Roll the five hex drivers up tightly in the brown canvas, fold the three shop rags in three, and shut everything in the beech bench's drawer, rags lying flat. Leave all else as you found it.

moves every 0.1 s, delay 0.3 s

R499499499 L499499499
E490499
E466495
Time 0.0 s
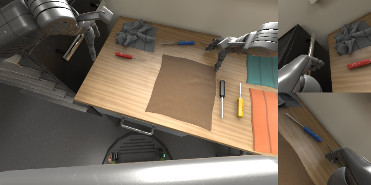C566 R585609340500600500494500600096t515488623i521606624m504606625r487607622l472604602e629522262 L461588337500600500505500400096t515512623i521394624m504394625r487393622l472396602e391560283 E497557

E432490
R500498499 E399485
E377483
E372482
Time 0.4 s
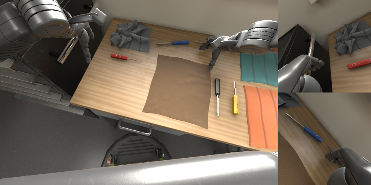C565 R572610349500600500483500599096t515488623i521606624m504606625r487607622l472604602e624522276 L449588331500600500517500401096t515512623i521394624m504394625r487393622l472396602e385560270 E490556

E385484
E413487
E449492
hold
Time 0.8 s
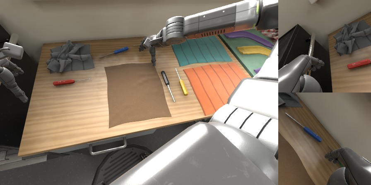C558 R504611367500600500436500577096t515488623i521606624m504606625r487607622l472604602e586524329 L405590290500600500563500423096t515512623i521394624m504394625r487393622l472396602e381562206 E460552

hold
hold
hold
hold
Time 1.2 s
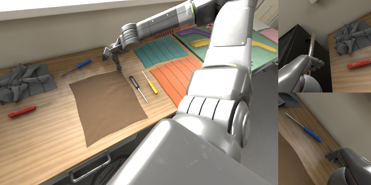C555 R479612365500600500424500565096t515488623i521606624m504606625r487607622l472604602e567525342 L396591272500600500576500435096t515512623i521394624m504394625r487393622l472396602e387563185 E450550

hold
E503496
E518477
E543445
E570412
E587390
E590386
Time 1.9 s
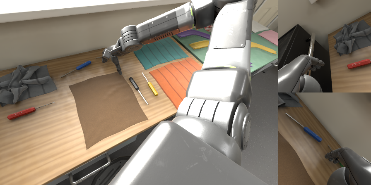C554 R482613364500600500425500566096t515488623i521606624m504606625r487607622l472604602e569525341 L397591274500600500575500434096t515512623i521394624m504394625r487393622l472396602e386563186 E451549

E578402
E552434
hold
hold
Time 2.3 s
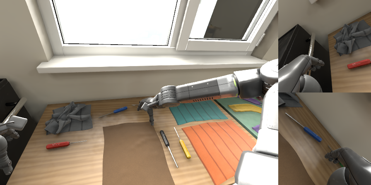C530 R532623358500600500453500588096t515488623i521606624m504606625r487607622l472604602e605535305 L421601303500600500547500412096t515512623i521394624m504394625r487393622l472396602e379573225 E472522

hold
hold
hold
hold
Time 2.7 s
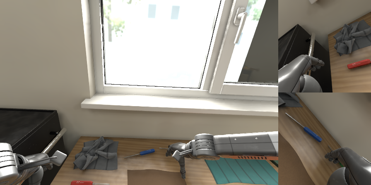C521 R549627352500600500465500594096t515488623i521606624m504606625r487607622l472604602e615539290 L432605312500600500535500406096t515512623i521394624m504394625r487393622l472396602e381577240 E480512

hold
E512505
E538515
E571528
E603540
E628549
E640553
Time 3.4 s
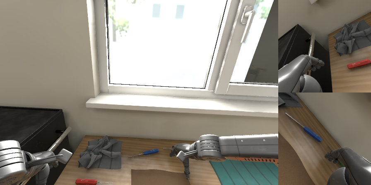C523 R560626348500600500473500596096t515488623i521606624m504606625r487607622l472604602e620539280 L440604318500600500527500404096t515512623i521394624m504394625r487393622l472396602e383576251 E485514

E639553
E625548
E598538
E562524
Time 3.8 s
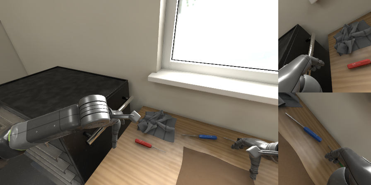C535 R615621302500600500526500597096t515488623i521606624m504606625r487607622l472604602e632534214 L495599337500600500474500403096t515512623i521394624m504394625r487393622l472396602e412571308 E515526

hold
hold
hold
hold
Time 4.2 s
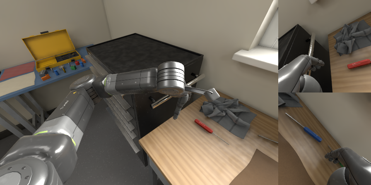C541 R636618255500600500560500580096t515488623i521606624m504606625r487607622l472604602e619531167 L539597333500600500440500420096t515512623i521394624m504394625r487393622l472396602e451569337 E538534

hold
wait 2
E514497
E541491
E576483
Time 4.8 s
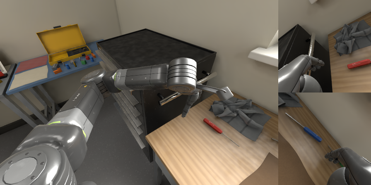C542 R637618250500600500563500577096t515488623i521606624m504606625r487607622l472604602e616531162 L543596331500600500436500423096t515512623i521394624m504394625r487393622l472396602e455568339 E540535

E606477
E624473
E624473
L499499500 E608476
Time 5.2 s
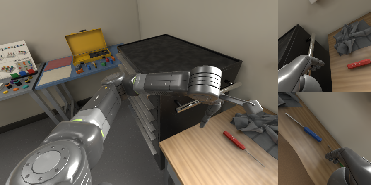C537 R638620214500600500581500559096t515488623i521606624m504606625r487607622l472604602e596533134 L568598317500600500419500442096t515512623i521394624m504394625r487393622l472396602e485570347 E555532

E577483
hold
hold
hold
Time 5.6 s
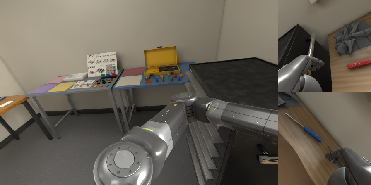C527 R617624151500600500599500514096t515488623i521606624m504606625r487607622l472604602e542537101 L603603275500600500401500486096t515512623i521394624m504394625r487393622l472396602e543575340 E582526

hold
hold
hold
hold
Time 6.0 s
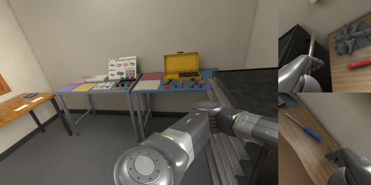C526 R612625144500600500600500508096t515488623i521606624m504606625r487607622l472604602e534538098 L605603268500600500400500492096t515512623i521394624m504394625r487393622l472396602e550575337 E586525

E496500
E484500
E465499
E443498
E419497
E398497
E377497
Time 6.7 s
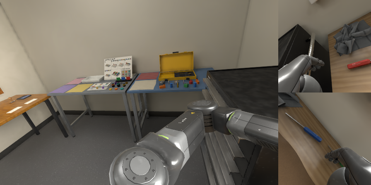C526 R616624150500600500599500514096t515488623i521606624m504606625r487607622l472604602e541537100 L603603274500600500401500487096t515512623i521394624m504394625r487393622l472396602e544575340 E583525

E360496
E344495
E332495
E323495
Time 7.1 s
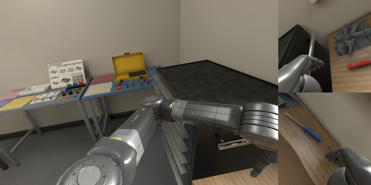C529 R638623211500600500582500557096t515488623i521606624m504606625r487607622l472604602e594536132 L569602315500600500418500443096t515512623i521394624m504394625r487393622l472396602e487574346 E556524

E316495
E313495
E314495
E318495
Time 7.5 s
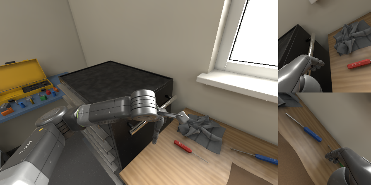C532 R620622293500600500533500594096t515488623i521606624m504606625r487607622l472604602e631535203 L504601337500600500467500406096t515512623i521394624m504394625r487393622l472396602e419573315 E520523

E325495
E336495
E350495
E368496
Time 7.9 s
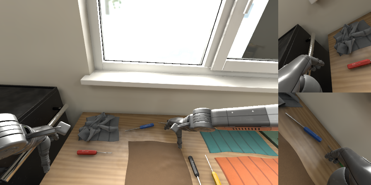C530 R524623360500600500448500585096t515488623i521606624m504606625r487607622l472604602e600535311 L416601298500600500552500415096t515512623i521394624m504394625r487393622l472396602e380573217 E469522

E388497
E409497
E432498
E456499
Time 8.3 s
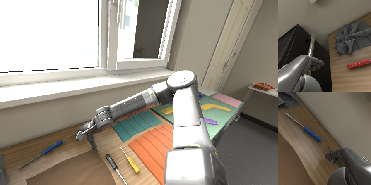C524 R439625346500600500407500537096t515488623i521606624m504606625r487607622l472604602e529538353 L390603232500600500593500463096t515512623i521394624m504394625r487393622l472396602e409576145 E432521

hold
hold
hold
hold
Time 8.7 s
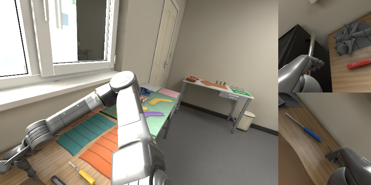C521 R407626322500600500400500508096t515488623i521606624m504606625r487607622l472604602e491539355 L393605199500600500600500491096t515512623i521394624m504394625r487393622l472396602e436577122 E415520

hold
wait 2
R501496499 L501496499e501503502
R501488499500500501500e501490499 L502488499500500501500e503505505
R501478499e502480497 L502479499e505502508
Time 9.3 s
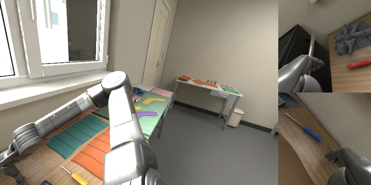C521 R405626320500600500400500506096t515488623i521606624m504606625r487607622l472604602e488539355 L393605197500600500600500493096t515512623i521394624m504394625r487393622l472396602e438577121 E414520

R501472499e502473496 L502473499e505498511
R501472499e500472495 L501473499e505496511
R500476499e499474496 L501477500e506495510
R500480499e498475496 L500480499e507493509
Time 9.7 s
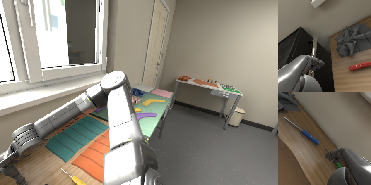C521 R401625321499600500400499506096t515488623i521606624m504606625r487607622l472604602e485538354 L389603197499600500600501494096t515512623i521394624m504394625r487393622l472396602e436584124 E414520

R500482500e497476496 L500483499e508495509
R501487499e495480496 L500488499e509499509
R501495499e496491498 L500496499500500499500e506505509
R501500499500500499500e498499500 Le502506505
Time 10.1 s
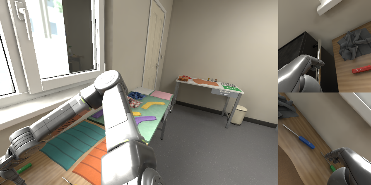C521 R395626321499600500400499506096t515488623i521606624m504606625r487607622l472604602e479537353 L384604197500600500600500493096t515512623i521394624m504394625r487393622l472396602e433591129 E414520

Re500502500 L501501500500500500500
hold
hold
B499499498
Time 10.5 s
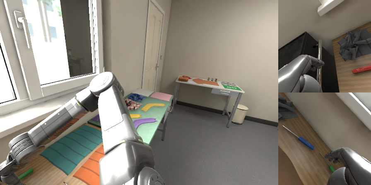C521 R393629321501600500400501506096t515488623i521606624m504606625r487607622l472604602e476538352 L382607197501600500600499493096t515512623i521394624m504394625r487393622l472396602e432596131 E414520

B496496488
B489492472
B483487454
R504498502500500501500 B478484442
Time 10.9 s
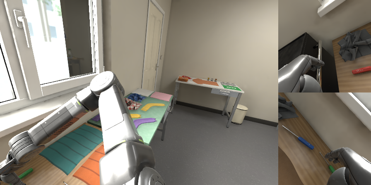C521 R394628321501600500400501506096t515488623i521606624m504606625r487607622l472604602e477538353 L382607198500600500600500493096t515512623i521394624m504394625r487393622l472396602e433596132 E414520

B475482434
B474481434
B476482438
B480485447
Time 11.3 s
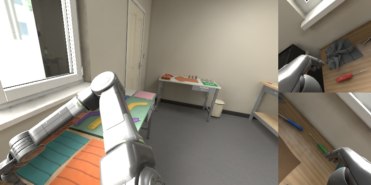C521 R394628321500600500400500506096t515488623i521606624m504606625r487607622l472604602e473538351 L383606198500600500600500493096t515512623i521394624m504394625r487393622l472396602e434596128 E414520

B485489460
B492494478
hold
hold
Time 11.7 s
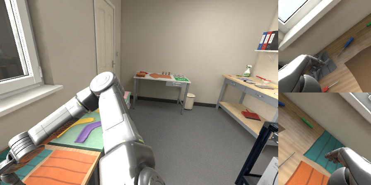C521 R393628320500600500400500506096t515488623i521606624m504606625r487607622l472604602e475538351 L382606197500600500600500493096t515512623i521394624m504394625r487393622l472396602e432596130 E414520

hold
hold
hold
hold
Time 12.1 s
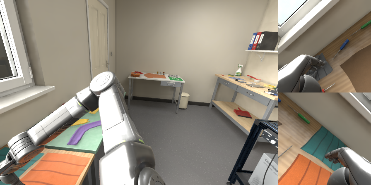C521 R393628321500600500400500506096t515488623i521606624m504606625r487607622l472604602e476538352 L382607197500600500600500493096t515512623i521394624m504394625r487393622l472396602e433596131 E414520

hold
hold
E501500
E514505
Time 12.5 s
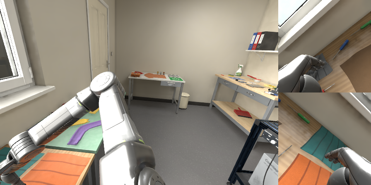C521 R393628321500600500400500506096t515488623i521606624m504606625r487607622l472604602e476538352 L382606198500600500600500493096t515512623i521394624m504394625r487393622l472396602e432596131 E414520

E538514
E569525
E600537
E627547
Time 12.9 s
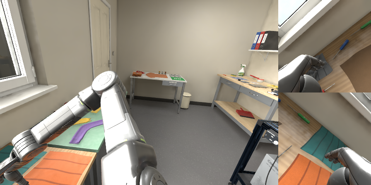C522 R398628327500600500401500511096t515488623i521606624m504606625r487607622l472604602e483537354 L381606204500600500599500488096t515512623i521394624m504394625r487393622l472396602e427595135 E417521

E646555
E658559
E661560
E653557
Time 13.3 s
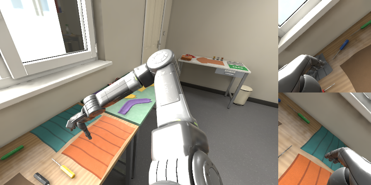C534 R458622364500600500418500557096t515488623i521606624m504606625r487607622l472604602e545532348 L385601264500600500582500443096t515512623i521394624m504394625r487393622l472396602e394590181 E445531

E637551
E613542
E583531
E549518
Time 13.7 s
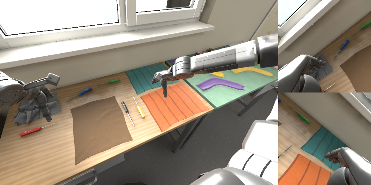C550 R553616364500600500471500596096t515488623i521606624m504606625r487607622l472604602e612526297 L434594331500600500529500404096t515512623i521394624m504394625r487393622l472396602e389584260 E483546

hold
hold
hold
hold
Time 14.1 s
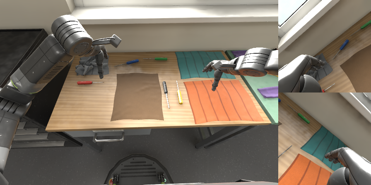C556 R589614346500600500498500600096t515488623i521606624m504606625r487607622l472604602e627524266 L465592347500600500502500400096t515512623i521394624m504394625r487393622l472396602e403581291 E499552

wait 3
Le492486501
Le484473501
Le482466501
Le485466500
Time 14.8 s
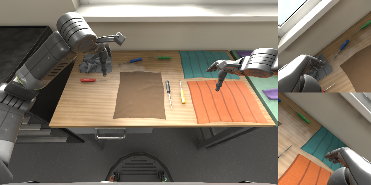C556 R591614344500600500500500600096t515488623i521606624m504606625r487607622l472604602e627524264 L467592348500600500500500400096t515512623i521394624m504394625r487393622l472396602e402579293 E500552

Le487466500
Le490464500
L500499499e491466499
Le494466499
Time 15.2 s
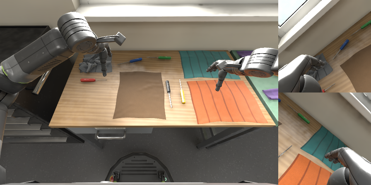C556 R591614344500600500500500600096t515488623i521606624m504606625r487607622l472604602e627524264 L467592348500600500500500400096t515512623i521394624m504394625r487393622l472396602e397569293 E500552

Le495467498
Le498466498
Le498467497
Le500468497
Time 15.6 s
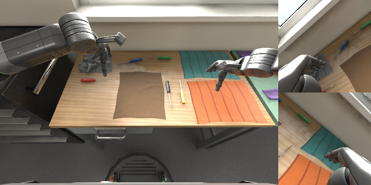C556 R591614345500600500500500600096t515488623i521606624m504606625r487607622l472604602e627524264 L467592348500600500500500400096t515512623i521394624m504394625r487393622l472396602e394554293 E500552

Le502467497
L499498499e504473498
Le502486498
hold
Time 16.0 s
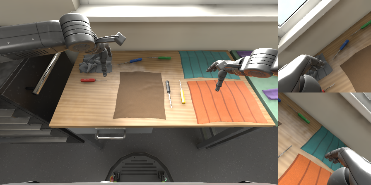C556 R591614345500600500500500600096t515488623i521606624m504606625r487607622l472604602e627524264 L467592348500600500500500400096t515512623i521394624m504394625r487393622l472396602e393536292 E500552

hold
hold
hold
R500498499
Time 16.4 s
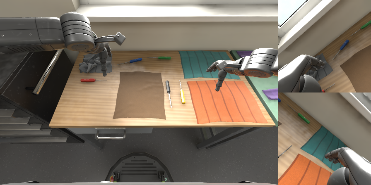C556 R591614345500600500500500600096t515488623i521606624m504606625r487607622l472604602e627524264 L467592348500600500500500400096t515512623i521394624m504394625r487393622l472396602e394533292 E500552

R504497498500501500500
R509496498500503500500
R515495498501504500500
R520494497501505499500
R525493495500507500500
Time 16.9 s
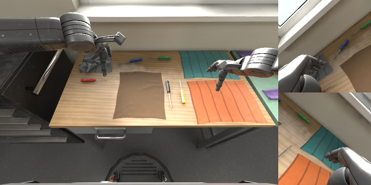C556 R592613344500600500501500600096t515488623i521606624m504606625r487607622l472604602e628524262 L467592348500600500500500400096t515512623i521394624m504394625r487393622l472396602e394533291 E500552

R528492493500508500500
R531493491500509501500
R532495489499510502500
R530498487498510503500
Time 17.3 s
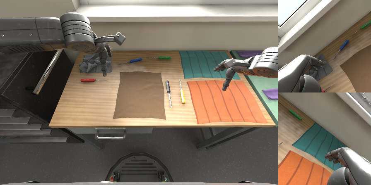C556 R600611343500600501508499600096t515488623i521606624m504606625r487607622l472604602e630525258 L467592348500600500500500400096t515512623i521394624m504394625r487393622l472396602e394533291 E500552

R528500485498509505500
R523504484497508506500e511526473
R518507484497506507500
R512511485496503507500
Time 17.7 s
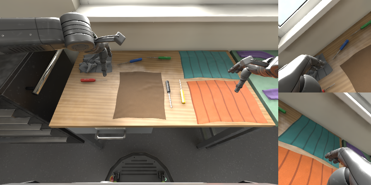C556 R614610339496600499523502597096t515488623i521606624m504606625r487607622l472604602e636531245 L467592348500600500500500400096t515512623i521394624m504394625r487393622l472396602e394533292 E500552

R506513487496499506500e503531486
R501514489495495505500e503535489
R494515492495490504500e500537494
R488516495496486504500e498536501
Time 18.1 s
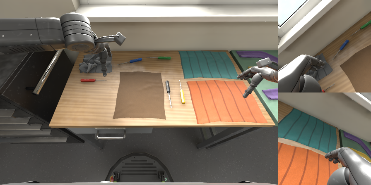C556 R621614332485599495529509595096t515488623i521606624m504606625r487607622l472604602e638544237 L467592348500600500500500400096t515512623i521394624m504394625r487393622l472396602e394533292 E500552

R479515500497482504500e496537508
R471511505498479505500e494536513
R464511507499477505500e492534519
R459506511501474505500e490530524
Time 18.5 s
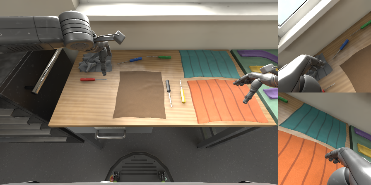C557 R619620329481597487516516597096t515488623i521606624m504606625r487607622l472604602e639555235 L466591347500600500500500400096t515512623i521394624m504394625r487393622l472396602e393533291 E500552

R455501514502472505500e488527528
R452497515504471504500e486522532
R451491516505470503500e485517535
R451487515507470503500e484511536
